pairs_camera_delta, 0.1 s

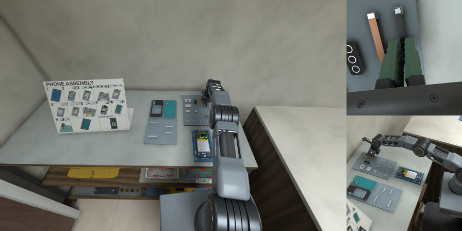R 232 -110 1003, 0 33 94, 100 1 -1, 7. Base. Head -6 47. Camera 691, 0 -68 -73

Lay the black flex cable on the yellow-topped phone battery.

position x=+0 y=+0 z=+0 rotation rx=+0.0 ry=+0.0 rz=-0.1 grip=-3
